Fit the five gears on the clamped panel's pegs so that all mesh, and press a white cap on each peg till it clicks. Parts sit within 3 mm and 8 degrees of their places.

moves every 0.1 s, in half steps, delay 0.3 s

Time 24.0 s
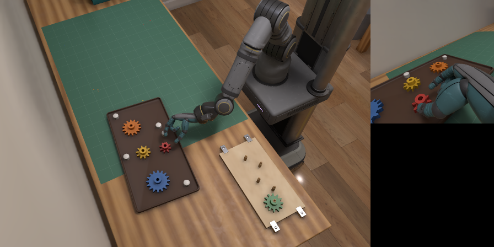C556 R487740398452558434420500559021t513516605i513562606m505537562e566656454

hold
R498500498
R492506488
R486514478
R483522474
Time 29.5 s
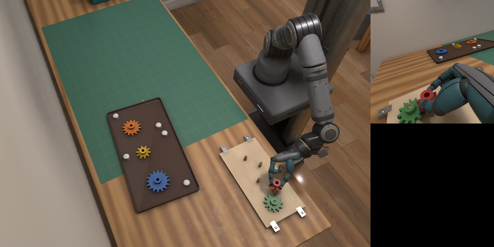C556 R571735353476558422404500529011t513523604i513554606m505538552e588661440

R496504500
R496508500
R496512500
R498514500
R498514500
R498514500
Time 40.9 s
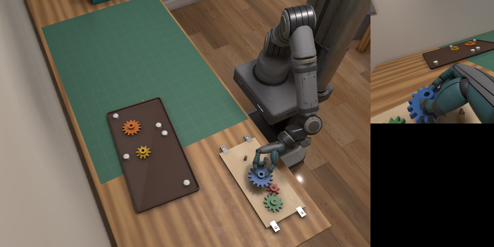C556 R561735360476556421404500529009t513525604i512556605m505538553e584657446

R498514502
R498514502
R498514502e506504492
R498514502
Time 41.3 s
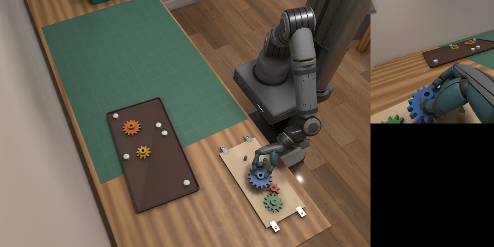C556 R561737360476556421404500529009t513525604i512556605m505538553e584657445

R500514502
R498516502
R498514502
R498514500
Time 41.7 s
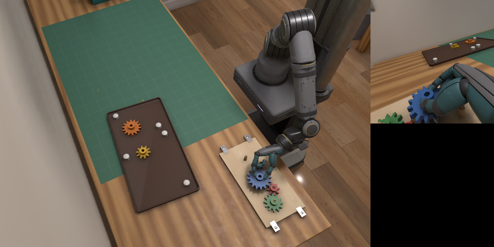C556 R561740360476556421404500529009t513525604i512556605m505538553e585658443

R498514500
R498514500
R498514502t500509498i502490498m500500499
R498510502
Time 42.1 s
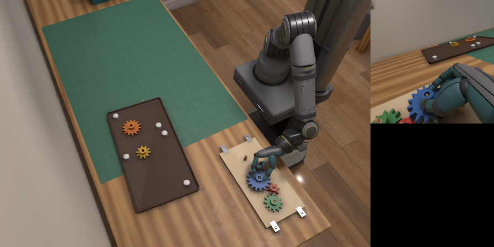C556 R560742360476556421404500529009t513525604i512556605m505538553e585659442

R498506502
hold
hold
Rt500506499i500494499
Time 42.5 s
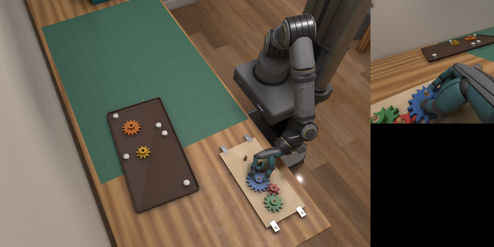C556 R560745360476556421404500529010t512524604i513555605m505538553e585661440

Rt500501500i500499500
Rt500499500i500501500
Rt500499500i501501500
Rt499498500i500502500
Rt500497500i500503500
Rt500497500
Ri500501500
Rt500498500i500501500m500499504
Rm500499505
R498490502t500497500i499503500m500500505
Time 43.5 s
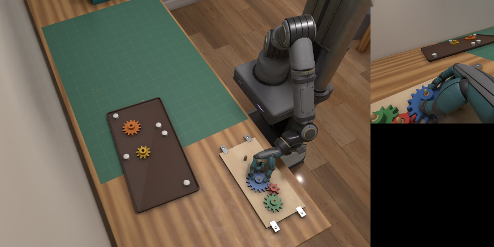C556 R560745360476556421404500529016t513520605i513560605m505538552e585661440

R494470504t500497500m500500505
R482448508m500500505
R456428517500502500500i500501500
R427428527500508500500
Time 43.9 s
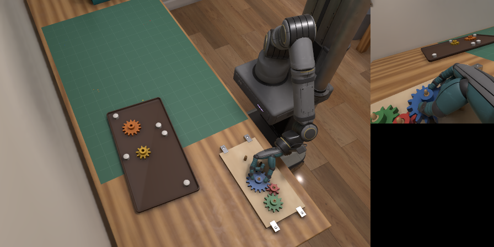C556 R560744360476556421404500529019t512518605i513561605m505537557e585661440

R401446540500514500500m500500501
R385470546500522500500
R377488550502526498500
R373496550502530498500
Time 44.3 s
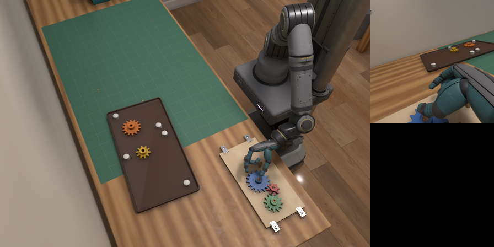C556 R555736362476556421404500529021t512516605i513563605m505536562e584656447

R371498553502530498500
R373498552500530500500
R373500552500530500500
R373500552500530500500
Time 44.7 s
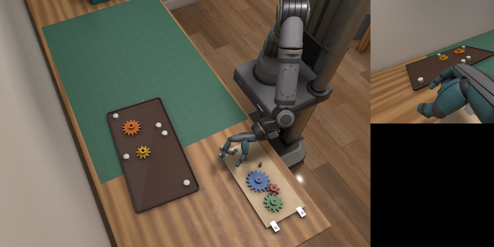C556 R534732370465557426410500543021t512516605i513563605m505536562e581654452

R373500550502530500500
R373500550502528500500
R373498550502528500500
R373502550500528500500
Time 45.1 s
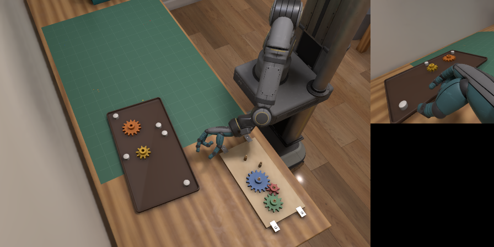C556 R513732379453557433418500558021t512516605i513563605m505536562e576654452

R373510548500526500500
R375522542500522500500
R379534534500516500500
R390542526500512500500
